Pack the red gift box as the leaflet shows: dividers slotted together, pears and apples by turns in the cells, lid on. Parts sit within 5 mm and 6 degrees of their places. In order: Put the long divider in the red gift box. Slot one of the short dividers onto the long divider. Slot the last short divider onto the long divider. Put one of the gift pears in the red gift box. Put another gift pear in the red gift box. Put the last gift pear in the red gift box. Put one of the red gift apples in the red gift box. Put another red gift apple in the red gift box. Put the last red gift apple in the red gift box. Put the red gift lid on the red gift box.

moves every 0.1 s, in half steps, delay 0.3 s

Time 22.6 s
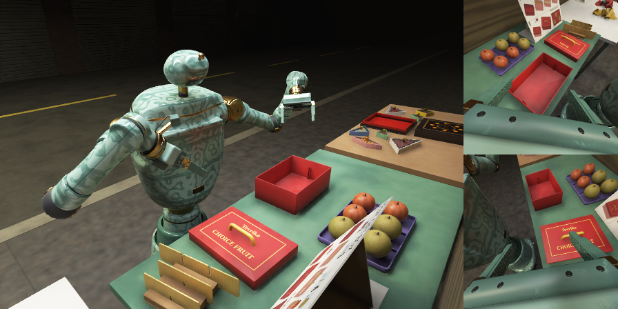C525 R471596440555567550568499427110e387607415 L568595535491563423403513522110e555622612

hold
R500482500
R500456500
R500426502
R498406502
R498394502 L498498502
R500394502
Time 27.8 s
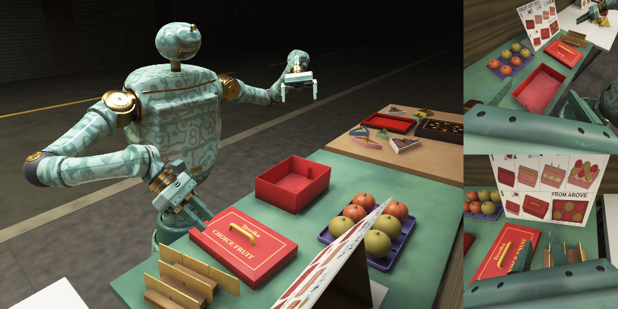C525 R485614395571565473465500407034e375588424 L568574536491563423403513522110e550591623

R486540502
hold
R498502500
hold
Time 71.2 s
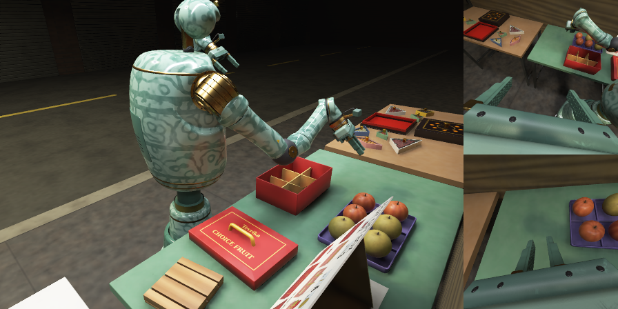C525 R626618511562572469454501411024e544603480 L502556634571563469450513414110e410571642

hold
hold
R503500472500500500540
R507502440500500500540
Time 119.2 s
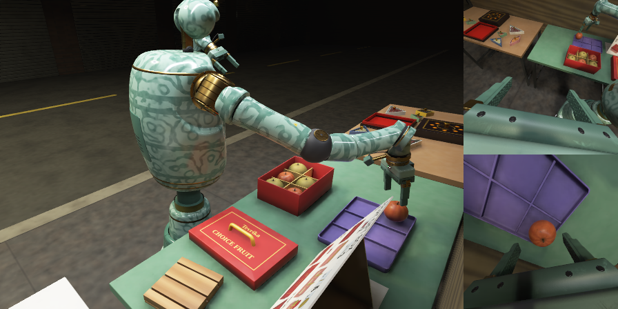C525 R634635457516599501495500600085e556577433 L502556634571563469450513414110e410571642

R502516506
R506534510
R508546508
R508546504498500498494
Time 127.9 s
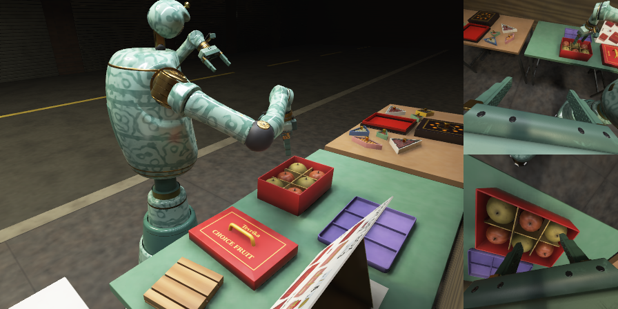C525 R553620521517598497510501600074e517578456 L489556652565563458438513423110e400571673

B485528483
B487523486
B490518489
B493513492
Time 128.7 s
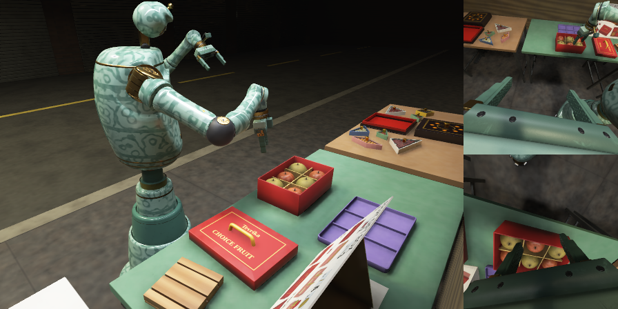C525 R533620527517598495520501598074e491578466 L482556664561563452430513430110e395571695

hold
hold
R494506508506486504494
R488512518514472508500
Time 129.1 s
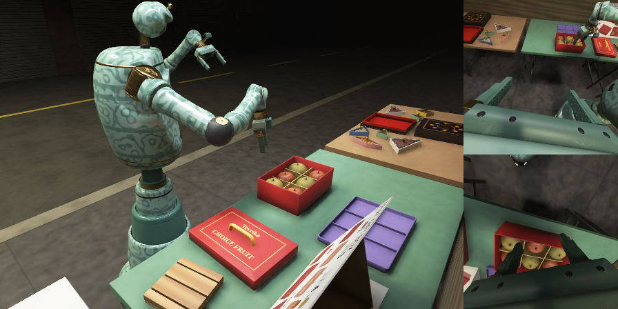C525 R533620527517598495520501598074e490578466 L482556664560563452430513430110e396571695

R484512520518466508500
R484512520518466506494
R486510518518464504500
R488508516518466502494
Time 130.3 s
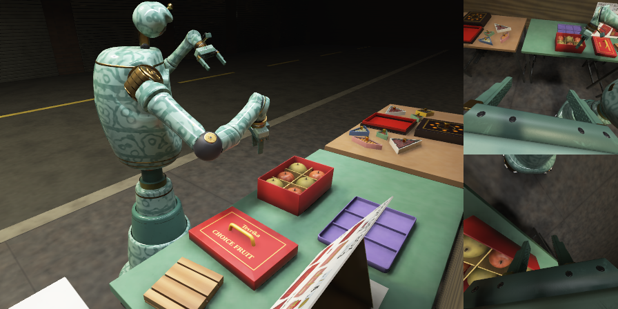C525 R526624535503594533462470588044e480590462 L482556664560563452430513430110e396571695

R498496486520472482500
R498496482521474478494
R501496478519476476500e456520481
R501496472517478472500
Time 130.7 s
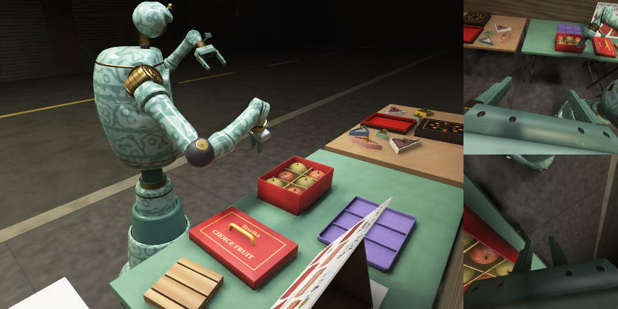C525 R525623535503588548441463571032e474593458 L482556664560563452430513430110e396571695

R501498466515478470500
R501498460511480468500
R501496456509482466500
R501496450507484464500
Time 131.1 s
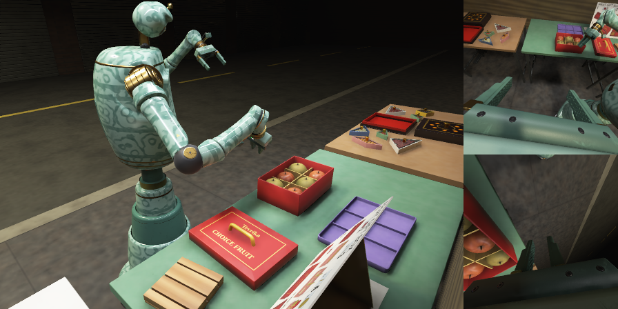C525 R525622530508579561423466554026e465597453 L482556664561563452430513430110e395570695

R499498444503486464500e442512479
R499498440501488464500e442512483
R498498436497488464500e440508485
R496498432493490462500
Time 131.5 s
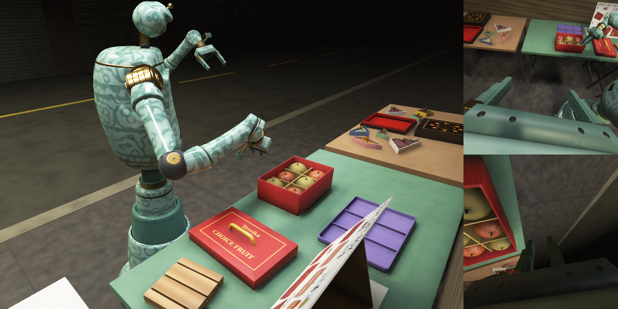C525 R525622520517571568410483541026e455598448 L482556664560563451430513430110e396571695

R492498428489492462500
R490500426487492464500
R490500424485492466500e442512501
R488500424481494468500e444514507
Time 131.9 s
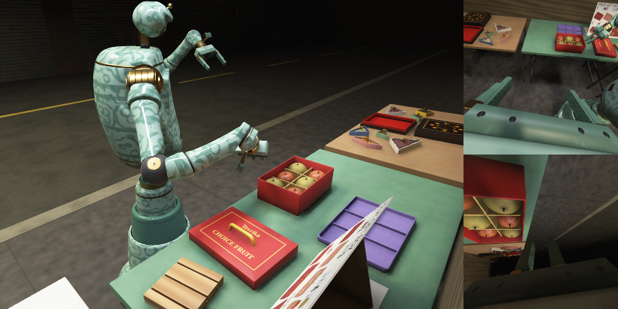C525 R525621507530566569406509533026e442600444 L482556664561563452430513430110e396570695

R484500422479494467500
R480500422477494469500
R480500422475494471500
R478500421473494471500
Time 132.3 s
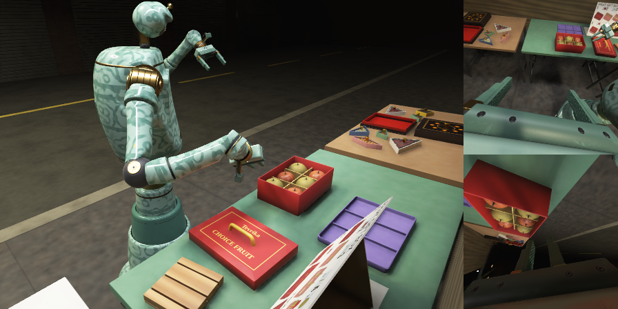C525 R523621490543564564410536526026e429602444 L482556664560563451430513430110e396571695

R476500421471494473500
R474502421469494477500e462512519
R474502421468494479500
R474502423468494479500
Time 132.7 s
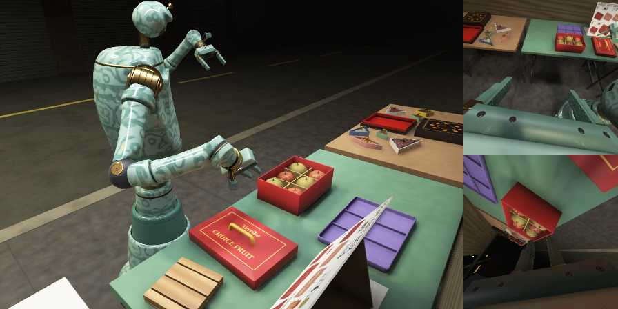C525 R518621473555563555420559513026e418603446 L482556664561563452430513430110e396571695

R472504425466494481500
R470506425464494481500
R468512425464494483500
R468518427464494485500
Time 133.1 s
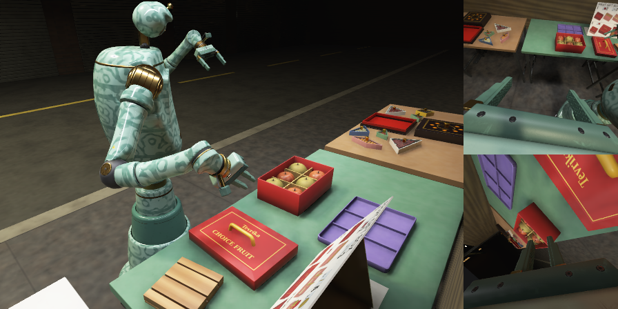C525 R513621456563564543431572494026e410605449 L482556664560563452430513430110e396571695

R468528431464494487500e485520530
R470536435466492489500e491524534
R473536445470494491500
R479530457476496493500
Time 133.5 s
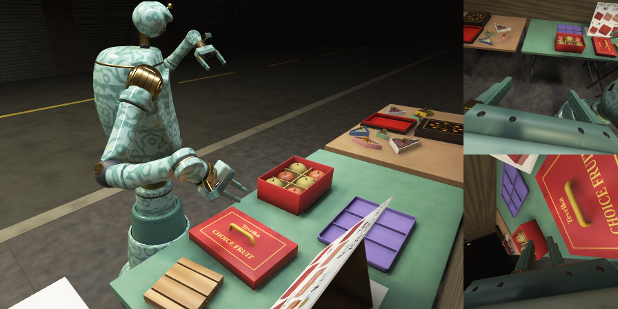C525 R506623441570565529441576472026e405607454 L482556664561563452430513430110e396571695

R489518476486498498500
R496506492
hold
hold
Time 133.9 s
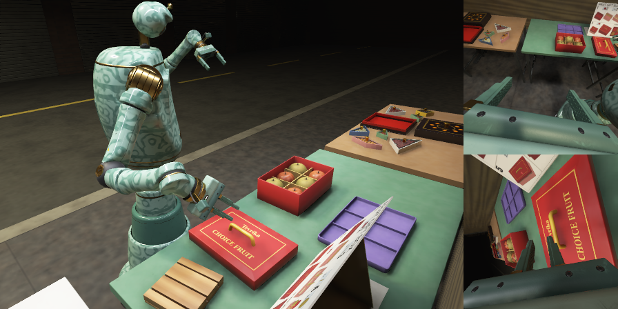C525 R500630429573565519448571453026e403611460 L482556664561563452430513430110e396571695

hold
hold
R504524498
R510546496
R520556498
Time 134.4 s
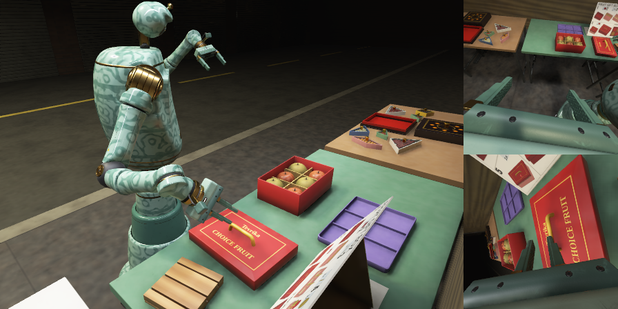C525 R500631428573566518448570451026e403611460 L482556664561563452430513430110e396571695

R530552503
R530540505
R526526507500502500500e528514513
R514512504
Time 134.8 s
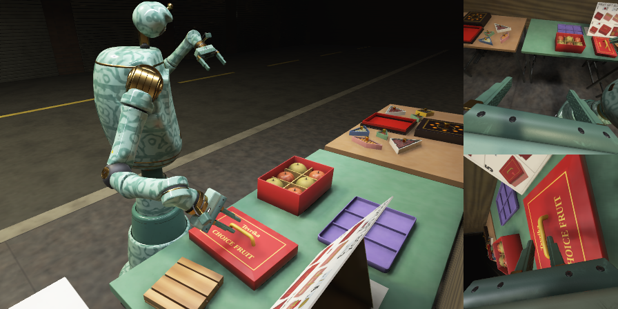C525 R503640428573566518448571452026e406614462 L482556664560563452430513430110e396571695

hold
R500500500
R500500500500500500474
hold
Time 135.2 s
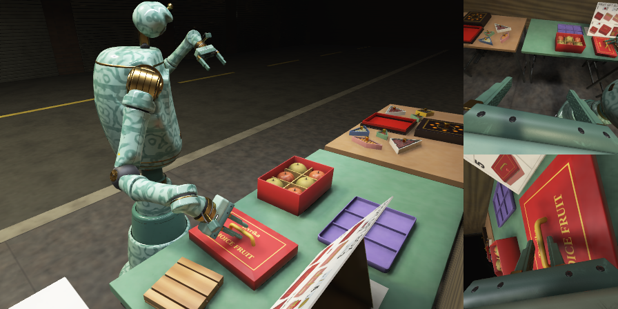C525 R507645429573566518448571452026e412616464 L482556664560563452430513430110e396571695

hold
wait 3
R498470500
R498440500
R500412500
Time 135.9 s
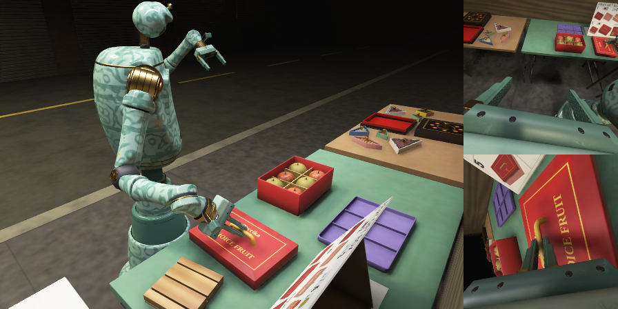C525 R507646429573566518448571452011e412616464 L482556664560563452430513430110e396571695

R502398502e491468456
R512396514502504500500e497472462
R523406531502512500500
R537438547500524500500
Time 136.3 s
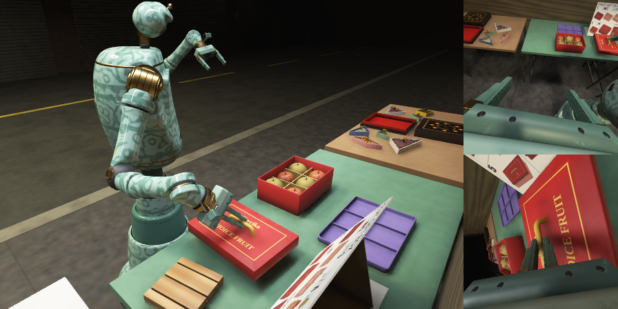C525 R507635429573566517448571452011e409613460 L482556664561563452430513430110e396571695

R547472557500532500500
R551490561500538498500e539534533
R551496561500538498500e551540543
R551500563500538498500e561538547
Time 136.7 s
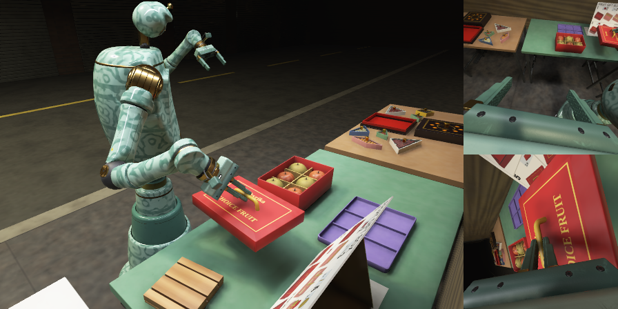C525 R512617434574567510443570457011e410609454 L482556664561563452430513430110e396571695

R551502563502538500500e569536552
R549502561502538500500e577534564
R549500561500538500500e580532576
R547500563500538500500
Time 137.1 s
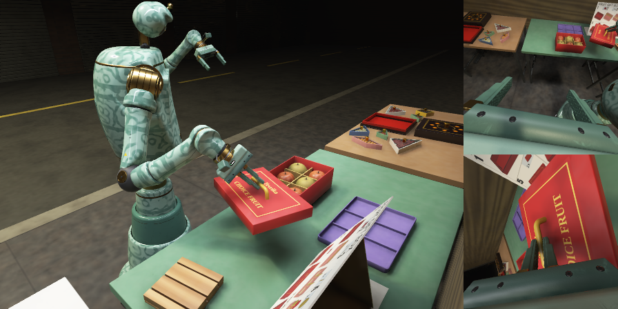C525 R522616447574566488434570475011e420616462 L482556664560563452430513430110e396570695

R547502563500538500500
R547502563500538498500
R547502563500538498500
R547504563500538500500
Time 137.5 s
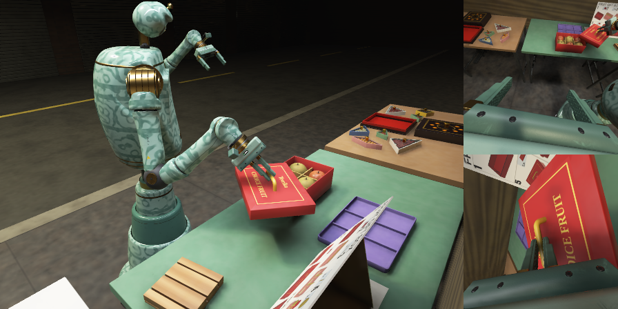C525 R533616460568566468429570495011e437622477 L482556664560563452430513430110e396570695

R547504563500538500500
R545504563500536500500
R543504563500536500500
R542504565500538500500
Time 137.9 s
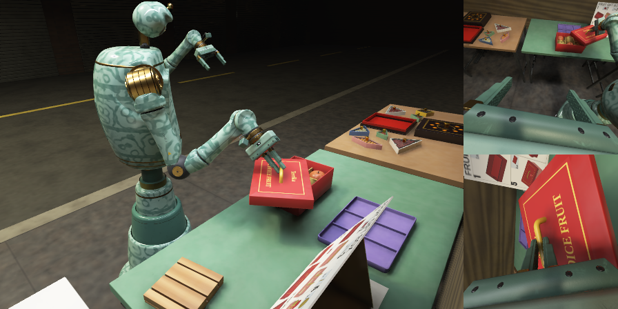C525 R543617474556566450431571515011e453622496 L482556664560563452430513430110e396570695

R544506567500538500500
R544506565500536500500
R541506563502532500500
R535506553502520500500
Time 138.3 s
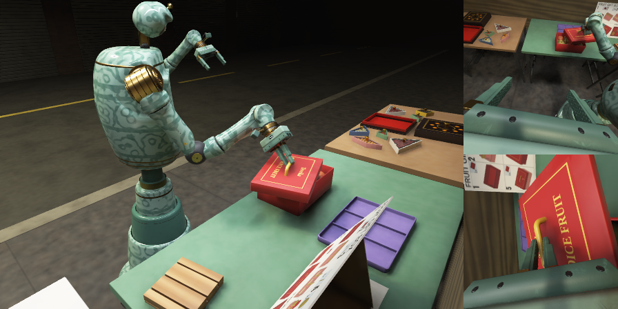C525 R553618487540566436438571534011e467615513 L482556664561563452430513430110e396570695

R527504543502510500500
R513502522
R504500508
hold
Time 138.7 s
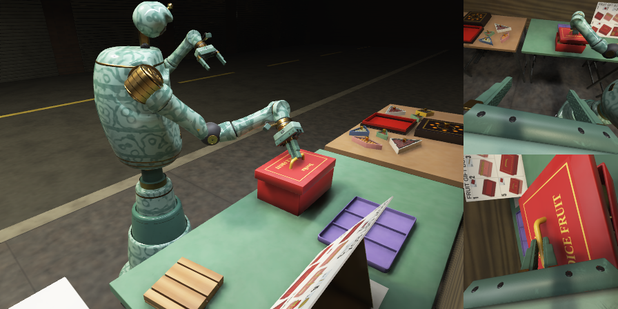C525 R561619500524565428446571546011e480601525 L482556664561563452430513430110e396571695

hold
hold
hold
R498500498
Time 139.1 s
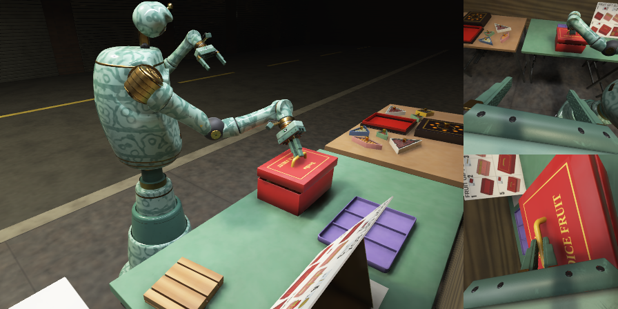C525 R563619503523566428447570548011e482598527 L482556664560563452430513430110e396571695

R498502498
hold
hold
R500498500
hold
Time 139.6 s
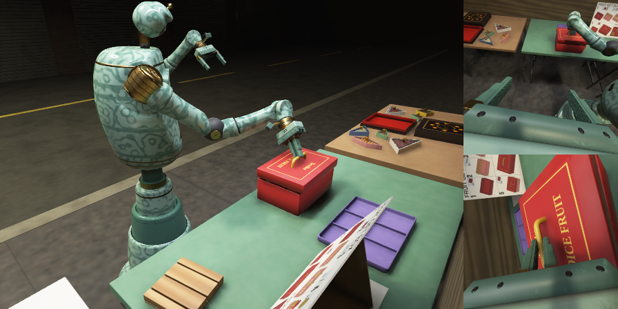C525 R563620503523566428447570548011e482598527 L482556664560563452430513430110e396571695

R498502502498502498500
R496510506498504498500
R496518508
R496524504
R498526500
R500526498
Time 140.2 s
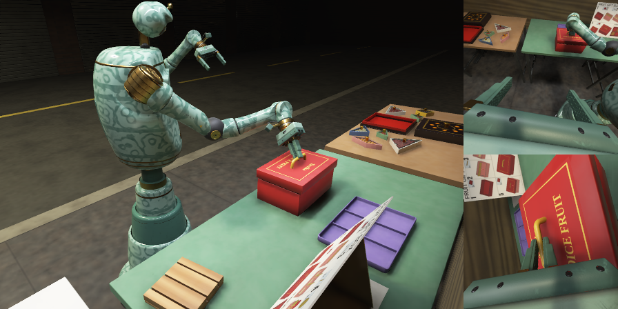C525 R563621504522565427449571548011e482598527 L482556664560563452430513430110e396571695

R500526500
R498526500
R498518500
hold
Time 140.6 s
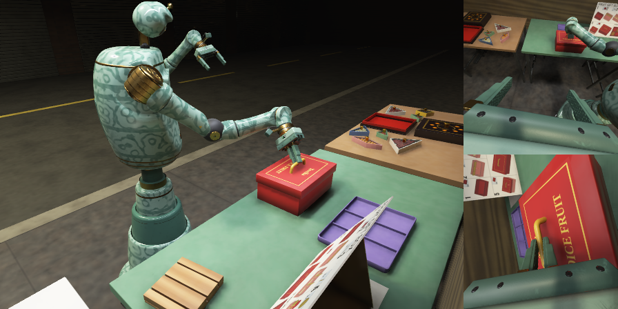C525 R563627504522565427449571548011e481599527 L482556664560563452430513430110e396571695

hold
hold
R500502500502500500513
hold
hold
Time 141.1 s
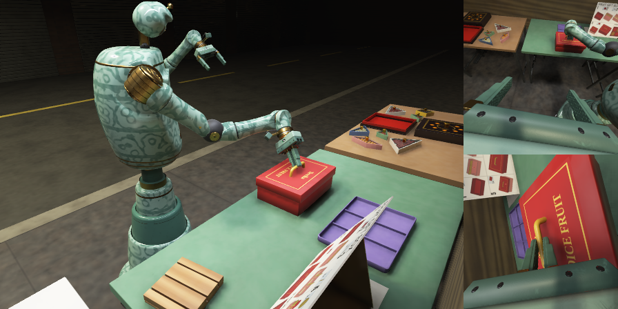C525 R563630504522565427449571548011e481599526 L482556664560563452430513430110e396571695

hold
R494490504
R482476514
R475456523496500500500
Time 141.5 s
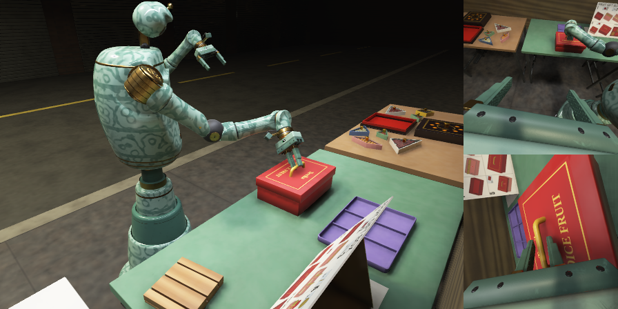C525 R563630505522566428449571548024e481599526 L482556664560563452430513430110e396571695

R475434523490500498500
R482422516482502494500
R490422504472502491500
R498424496464500489540
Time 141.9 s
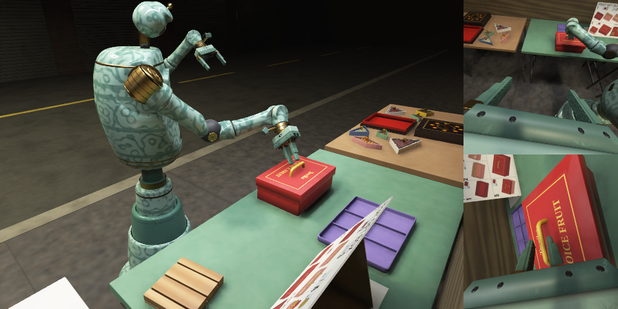C525 R559624508523564427449572547024e478600529 L482556664560563452430513430110e396571695

R500426494464500491540
R500444496474502493538
R500472498e508498490
R500492498496500498500e504502490
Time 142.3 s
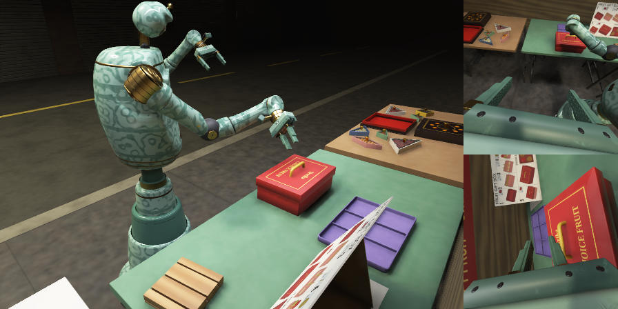C525 R558608509526547416454583532047e477600532 L482556664560563452430513430110e396571695

hold
hold
hold
hold
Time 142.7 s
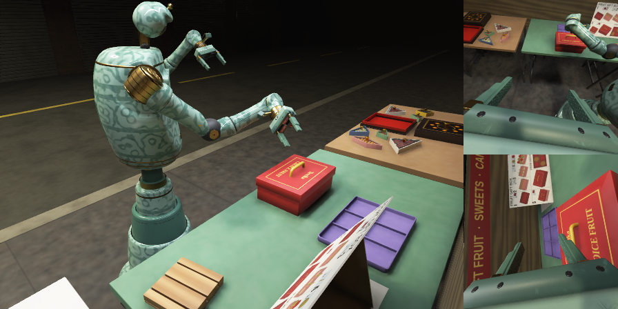C525 R558602508527539412456587525070e478600530 L482556664560563452430513430110e396571695

hold
hold
hold
hold
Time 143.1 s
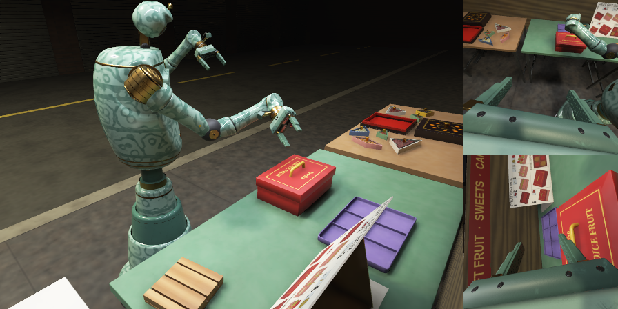C525 R558602508527539412456587524070e478600530 L482556664560563452430513430110e396571695

hold
hold
hold
hold
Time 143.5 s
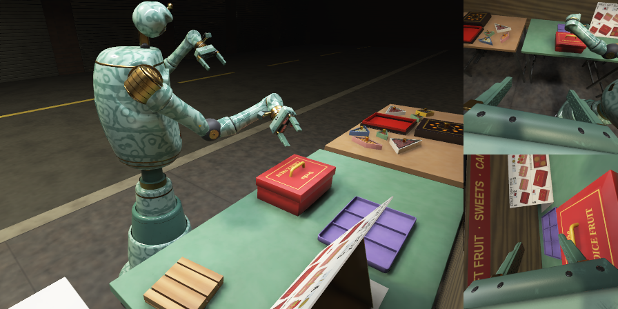C525 R558602508527539412456587524070e478600530 L482556664560563452430513430110e396571695

done
